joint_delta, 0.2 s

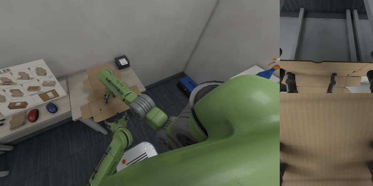R joints -18 9 67 19 39 -116 -33, 563 -40 796, 0 0 -100, 0 100 0, 126, tips 19 -74 147, 18 74 147, -18 74 147, -18 -74 147. L joints -59 -32 25 116 112 100 114, 375 5 800, 71 0 -71, 0 100 0, 126, tips 18 74 147, 18 -74 147, -18 -74 147, -18 74 147. Torso joints 643. Base. Camera 96 -32 1478, 49 -26 -83, -46 -89 0

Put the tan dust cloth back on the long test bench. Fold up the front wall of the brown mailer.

R500497486505492516491500t500501500i500499500m500499500r500501500 L502501500499502499499500i500499500m500501500r500500500 B500500500
